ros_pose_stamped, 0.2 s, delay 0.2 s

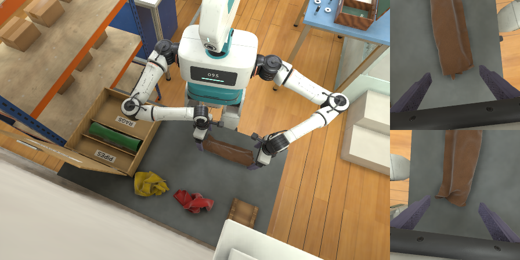R 329 6 867, 2 10 -99, 98 -19 0, 112. L 379 262 866, -4 -18 -98, -98 19 0, 112. Base. Camera 771 64 1983, -39 -10 -91, -20 98 -2
right_pose: {position: {x: 0.3289, y: 0.0056, z: 0.8671}, orientation: {x: -0.770, y: -0.636, z: -0.039, w: 0.031}}
right_gripper: {position: 0.1123}
left_pose: {position: {x: 0.3792, y: 0.2617, z: 0.8663}, orientation: {x: 0.635, y: -0.767, z: 0.060, w: 0.073}}
left_gripper: {position: 0.1115}
base: {forward: 0.0000, left: 0.0000, turn_left: 0.000}

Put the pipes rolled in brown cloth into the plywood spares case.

right_pose: {position: {x: 0.3220, y: 0.0051, z: 0.8387}, orientation: {x: -0.769, y: -0.635, z: -0.053, w: 0.043}}
left_pose: {position: {x: 0.3728, y: 0.2579, z: 0.8383}, orientation: {x: 0.636, y: -0.769, z: 0.046, w: 0.055}}
base: {forward: 0.0001, left: 0.0000, turn_left: 0.000}
